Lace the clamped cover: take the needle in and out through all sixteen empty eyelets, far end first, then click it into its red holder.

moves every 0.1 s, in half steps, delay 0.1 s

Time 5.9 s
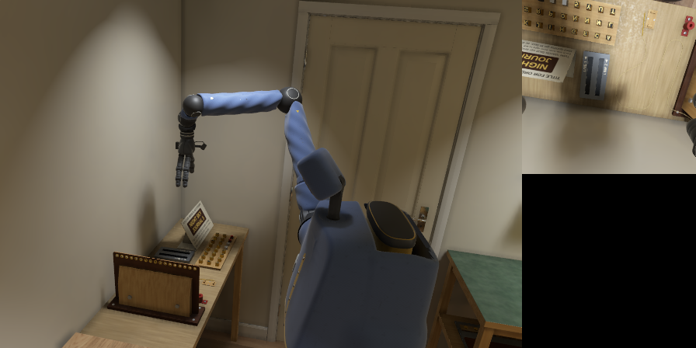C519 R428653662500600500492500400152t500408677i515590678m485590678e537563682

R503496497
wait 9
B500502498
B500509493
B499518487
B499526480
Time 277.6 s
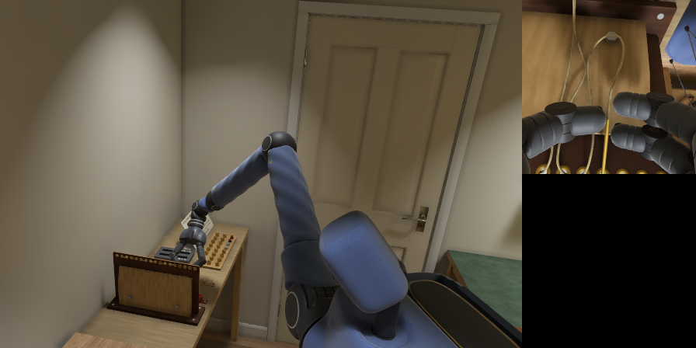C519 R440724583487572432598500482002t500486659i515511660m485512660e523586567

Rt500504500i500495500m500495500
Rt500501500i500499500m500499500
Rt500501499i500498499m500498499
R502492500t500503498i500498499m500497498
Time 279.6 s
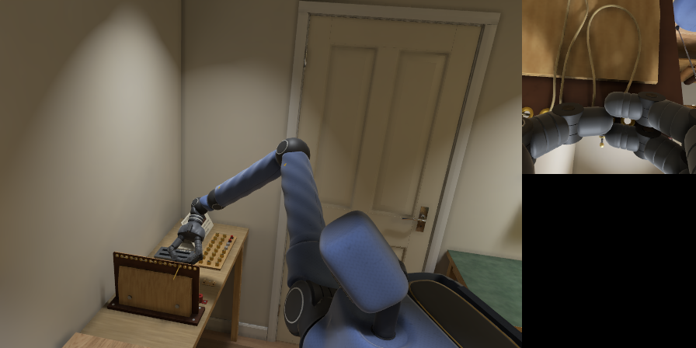C519 R438712575486559420598500482000t500491657i515506659m485508661e536593572

Rt500490501i500511501m500509500
Rt500493501
hold
Rm500502500
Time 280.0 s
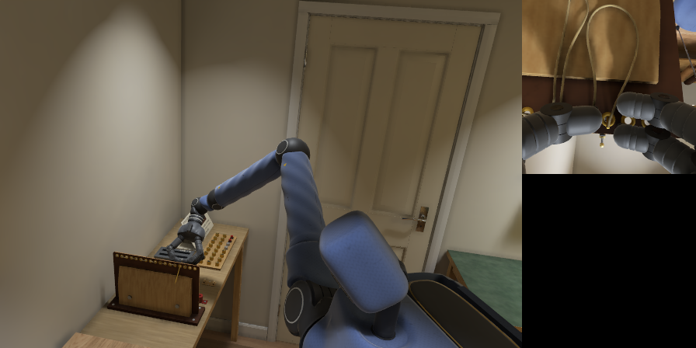C519 R438712575486559420598500482012t500482658i515517660m485516660e536593572

hold
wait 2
R502494499504500499500
R502486500515500498500
R502476500524500496500
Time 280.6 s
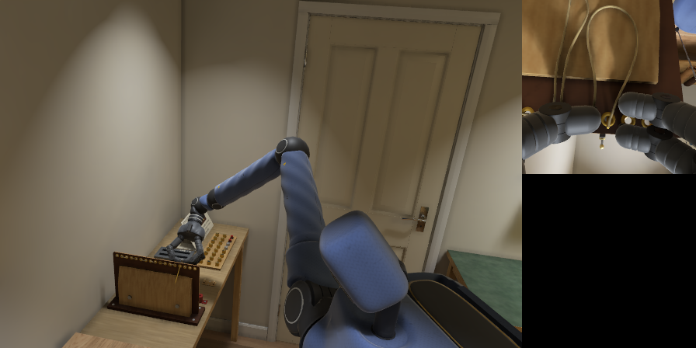C519 R438711576486562423598500482013t500481658i515517660m485517660e533588569

R502470499530502495500
R502468499536500495500e453410433
R502468499539500493500e447410425
R503474497537500493500
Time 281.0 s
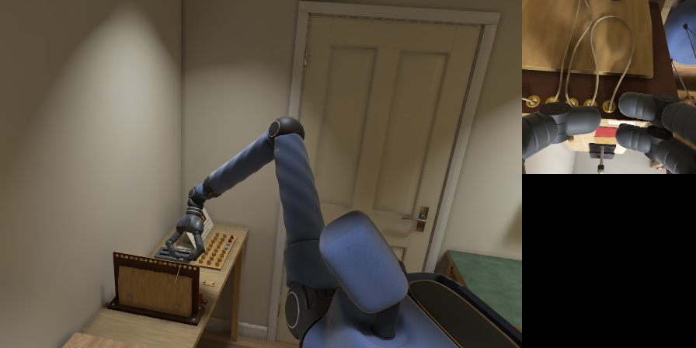C519 R439706576489580441598500482013t500481658i515517660m485517660e525567554

R502482492537500493500
R499486487537500493500
R500488484537500493500
R500488484539500493500
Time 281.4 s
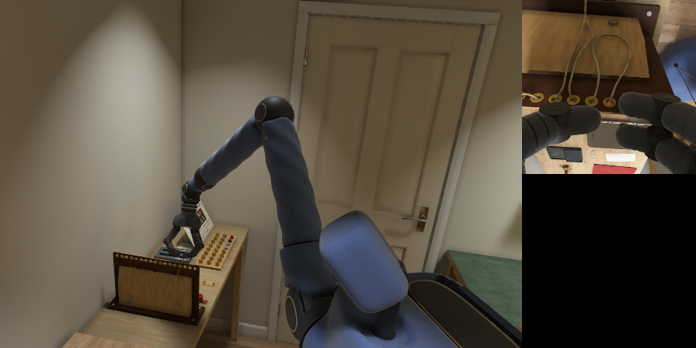C519 R438704575494593464598500482013t500481658i515517660m485517660e512550534

R500490484539500493500e462460431
R498492483537500493500e502476467
R500492484536500495500e529490499
R502492484537500493500e525496506
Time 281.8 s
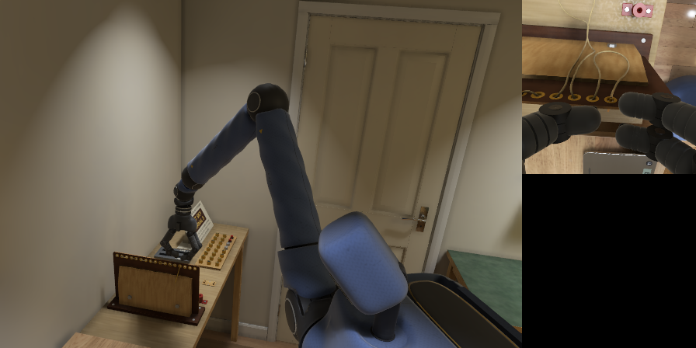C519 R438703572498599488598500482013t500481658i515517660m485517660e510543524

R500494482537500493500e505502503
R497498479539500493500e488504499
R497500479537500493500e472506497
R497502479537502491500e458508494
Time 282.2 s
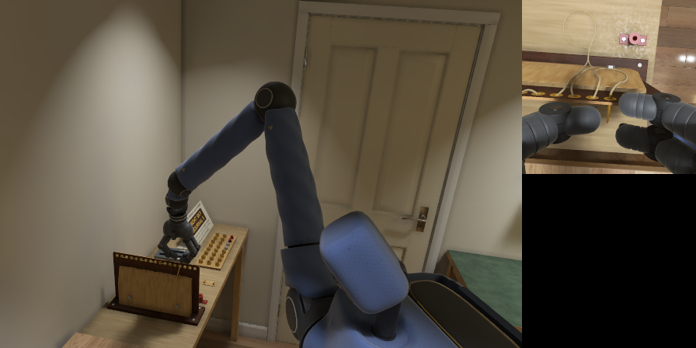C519 R437703569503598518598501482013t500481658i515517660m485517660e513542523

R499504479539502493500e447512491
R499508481539500493500e436516490
R500514484537500493500e425524496
R502526484537500493500e411538503
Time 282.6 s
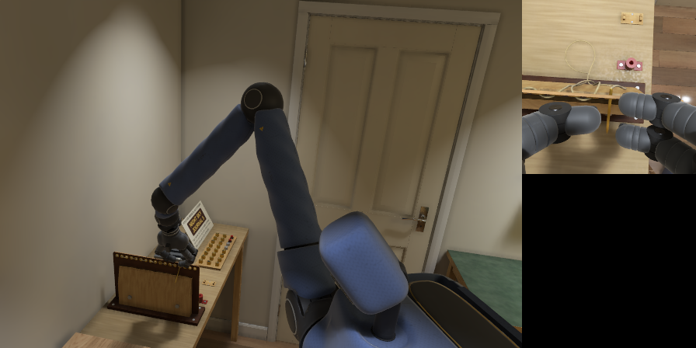C519 R437705567508589545598500482013t500481658i515517660m485517660e501544520

R503538488537502493500e395552507
R504546491535502492500e390566512
R504542493530500495500e405568518
R505528495521500497500e434556517
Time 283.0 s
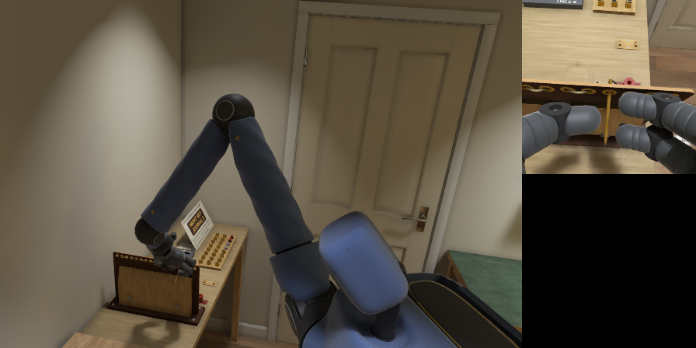C519 R437712566512576563598500482013t500481658i515517660m485517660e486552521

R505510497511500499500e465532510
hold
R505494497
hold
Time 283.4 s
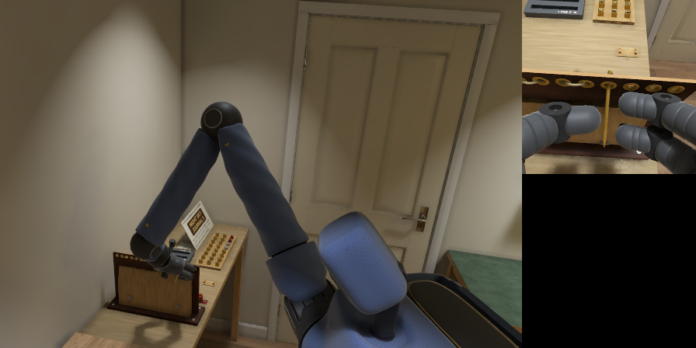C519 R437715565512572569598500482013t500481658i515517660m485517660e478558522

hold
hold
R502498500
R502498500
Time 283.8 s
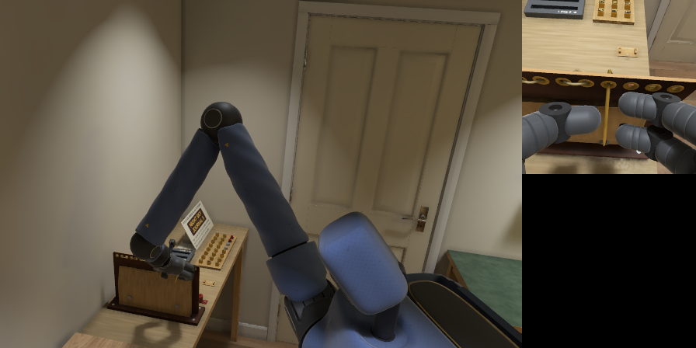C519 R437715566512572569598500482013t500481658i515517660m485517660e478558522

hold
hold
R503502505t500504500i500497500m500497500e501516523
R504506509t500506500i500495500m500495500e503526536
R504504509i500495500m500495500e503522530
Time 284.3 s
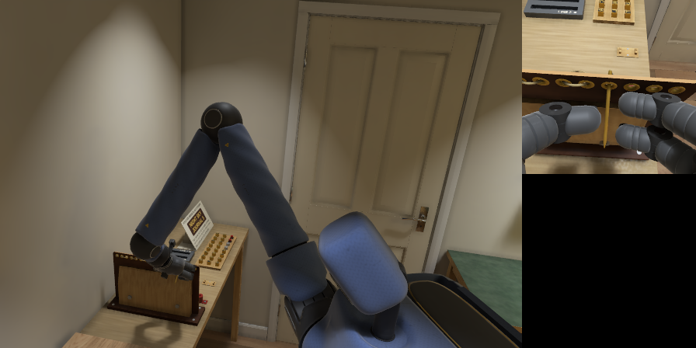C519 R437716567512572569598500482010t500483659i515516660m485516660e479560526

Rt500504500i500495500m500495500
Rt500503500i500496501m500495500
R502496499t500503500i500496501m500495500
Rt500504500i500496500m500496500
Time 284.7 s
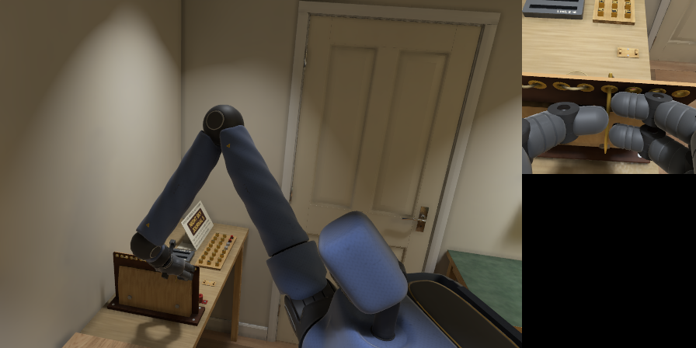C519 R437716567512572569598500482000t500489659i515510660m485510660e479561527

Rt500501499i500499499m500499499
Rt500502498i500499499m500498498
Rt500503498i500497499m500497498
R502494499496500501500e517510525
R501494496491500502500e536516544
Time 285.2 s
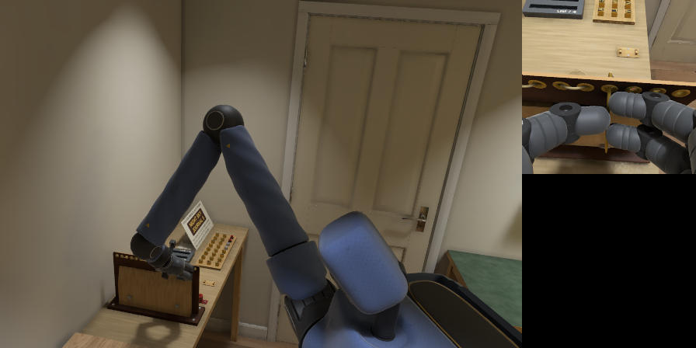C519 R437716567512572569598500482000t500489658i515509660m485509660e479561527

R502500492487500503500e544522554
R500506484487500503500e540526555
R497510470489502503500t500503498i500497498m500496498e522536551
R494510457493504504500t500504498e502532533
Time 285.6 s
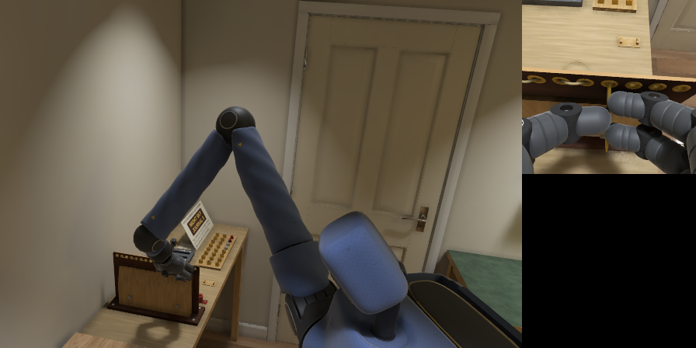C519 R437717565511578562598500482000t500490658i515508660m485508660e489565539

R492492440490510508500i500497498
R490470425483516512500
R490450415477524517500t500504497i500496498m500496498
R492442409472532520500t500505497
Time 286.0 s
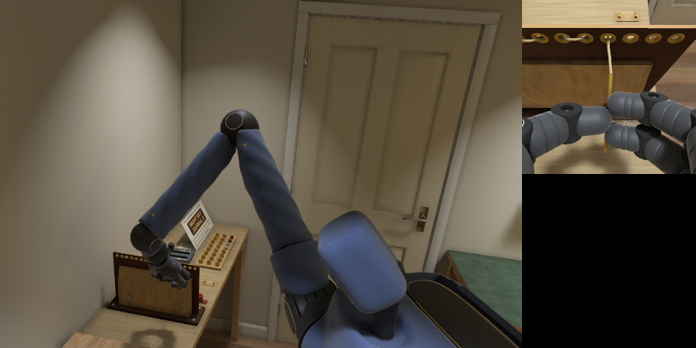C519 R434715551510584553596505473000t500491658i515508660m485507660e495564541

R487446410472542520500t500503499i500498499m500498499
R485456418473550518500t500502499
R485462420473558516500e528500511
R488464423474562514500e528500511
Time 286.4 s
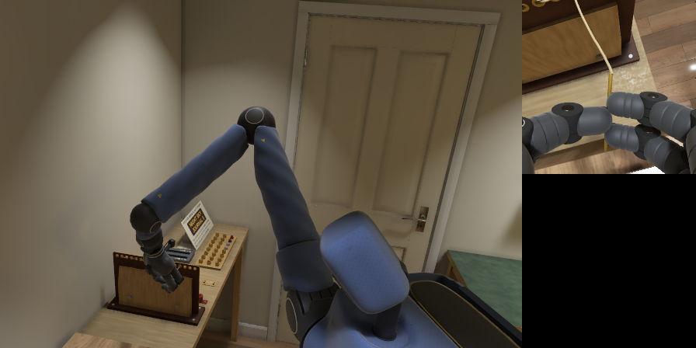C519 R432705532510594532581511442000t500491658i515507660m485507660e504563544

R489462421476562515500
R491464421475562517500
R492464424473564516500
R491466428474562514500
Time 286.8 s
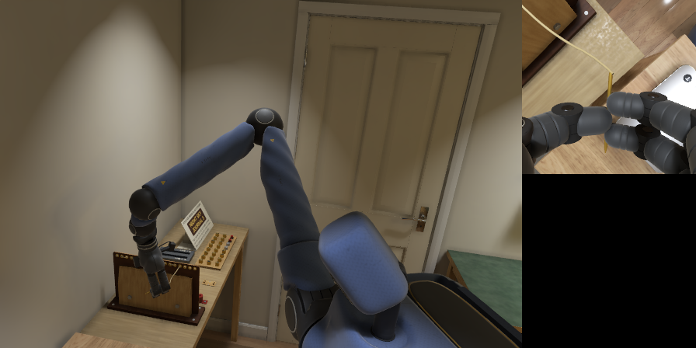C519 R429698515509599511545506411000t500491658i515507660m485507660e513568552

R492470432476564513500
R495476447481564512500
R502488482489564510500e541548543
R511502521499564506500e538532530
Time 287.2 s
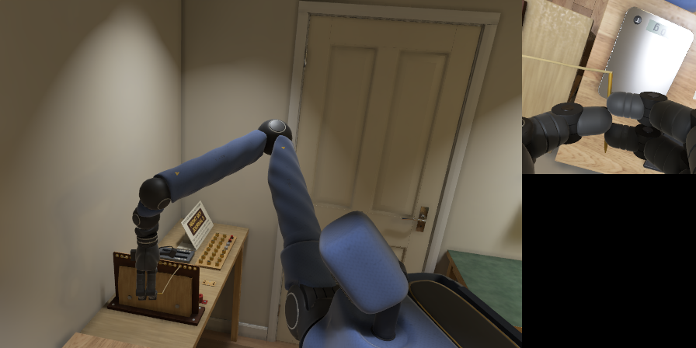C519 R427693503500600494499494400000t500491658i515507660m485507660e521578562

R517512548505566503500
R519518563510566500500
R520520567511566499500
R519518564511566499500
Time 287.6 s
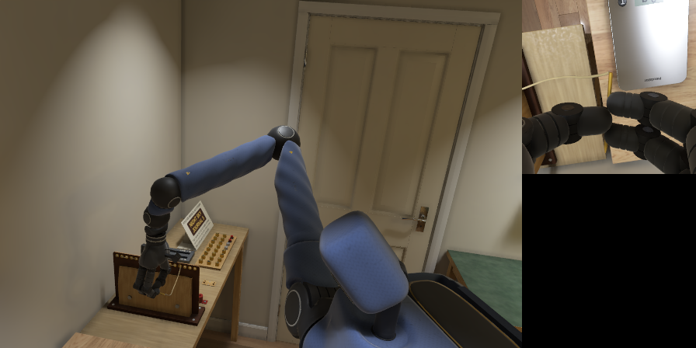C519 R430697514496600499451497413000t500491658i515507660m485507660e527582565

R519518564513566499500e510474486
R519518566513566499500e503454470
R520516567513566499500e499472479
R519518566512564501500e499498498
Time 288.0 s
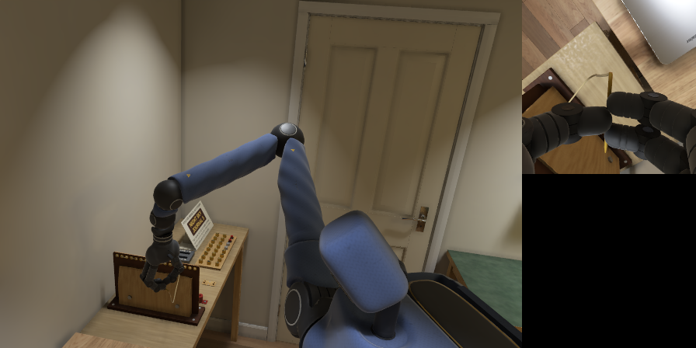C519 R434701529499600509415504447000t500491658i515507660m485507660e529576562

R517522564510556502500
R518526562510550502500
R517528558509544504500
R514526553509538504500
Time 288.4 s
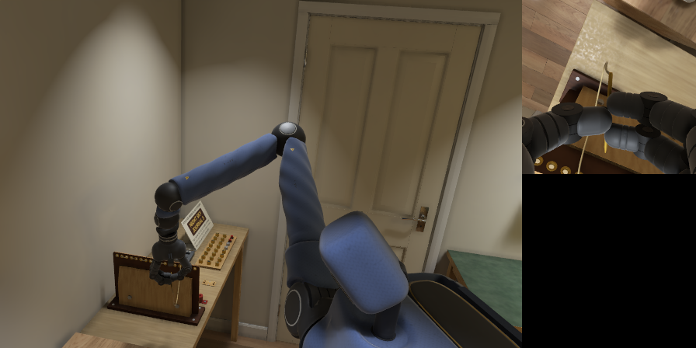C519 R437706542502599514402505482000t500491658i515507660m485507660e529578563

R514526553509534504500
R514526551509532504500
R511520540507526504500
R508510527505518503500
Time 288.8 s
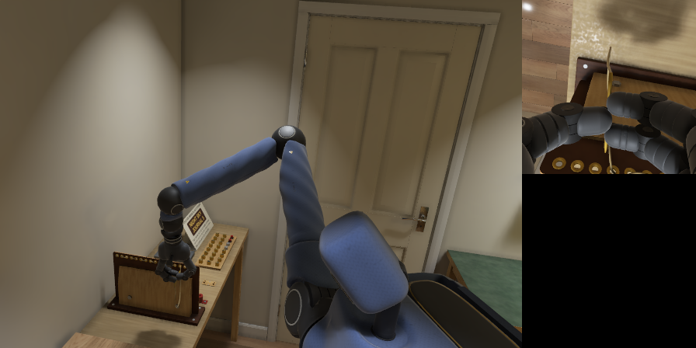C519 R439714555504598519401501512000t500491658i515507660m485507660e530582565

R505504512
hold
hold
hold
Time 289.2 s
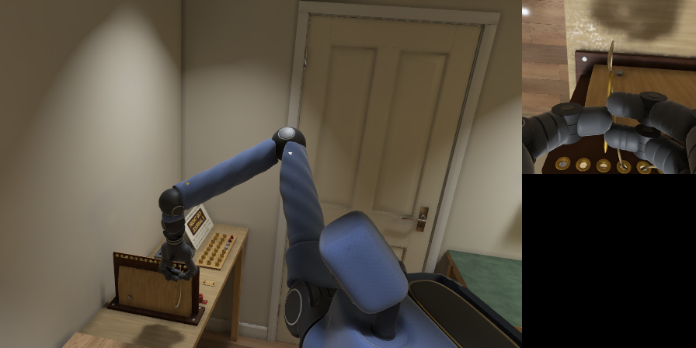C519 R440715557504598521402500518000t500491658i515507660m485507660e530582566

hold
hold
hold
R503494497
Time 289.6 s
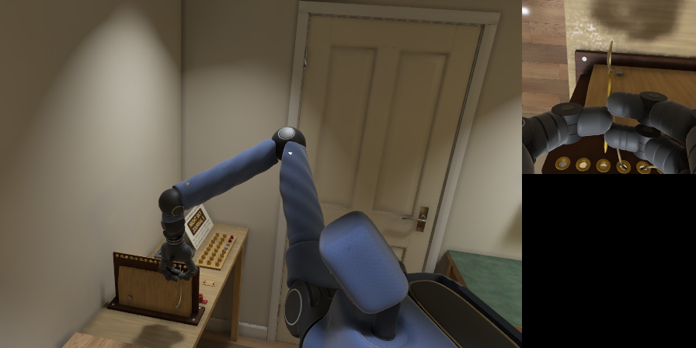C519 R440715557504598521402500517000t500491658i515507660m485507660e530582566

hold
R502496499500502502500
hold
R502496499500500500500
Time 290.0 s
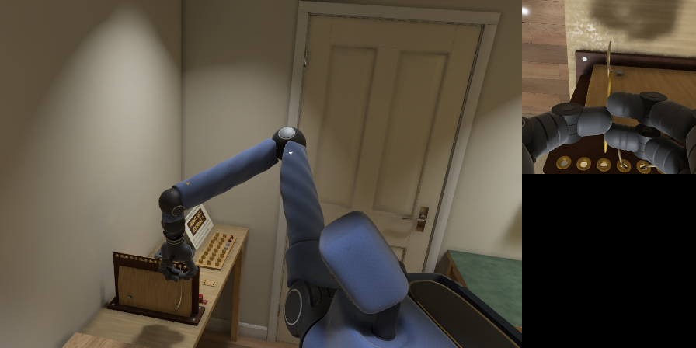C519 R440715557503598521402500518000t500491658i515507660m485507660e531582566

R502496500
R504494509
R506494516504500499500
R508494518509500498500
